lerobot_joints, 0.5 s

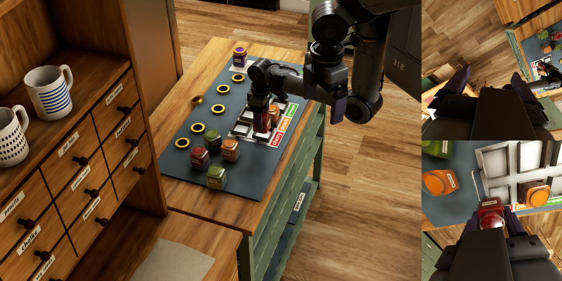R joints -3 -7 65 100 -4 -92 -11, 193 -560 122, 0 0 -100, -77 -64 -1, 55. L joints 152 1 -115 115 -38 45 -147, 316 -54 583, 0 0 -100, 0 -100 0, 94. Torso joints 695. Base. Camera 887 691 1333, -27 -69 -67, -90 43 -8
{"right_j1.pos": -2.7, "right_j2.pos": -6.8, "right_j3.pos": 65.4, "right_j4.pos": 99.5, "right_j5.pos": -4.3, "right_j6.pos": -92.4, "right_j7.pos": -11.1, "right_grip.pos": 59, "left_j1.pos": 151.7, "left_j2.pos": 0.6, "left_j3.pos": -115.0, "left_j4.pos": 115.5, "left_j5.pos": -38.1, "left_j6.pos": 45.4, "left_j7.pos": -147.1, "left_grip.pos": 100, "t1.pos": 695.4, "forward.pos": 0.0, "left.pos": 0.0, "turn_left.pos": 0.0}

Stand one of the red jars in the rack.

{"right_j1.pos": -1.9, "right_j2.pos": -4.5, "right_j3.pos": 69.0, "right_j4.pos": 93.7, "right_j5.pos": -5.1, "right_j6.pos": -88.8, "right_j7.pos": -13.8, "right_grip.pos": 47, "left_j1.pos": 151.7, "left_j2.pos": 0.5, "left_j3.pos": -115.0, "left_j4.pos": 115.4, "left_j5.pos": -38.1, "left_j6.pos": 45.4, "left_j7.pos": -147.1, "left_grip.pos": 100, "t1.pos": 695.5, "forward.pos": 0.0, "left.pos": 0.0, "turn_left.pos": 0.0}
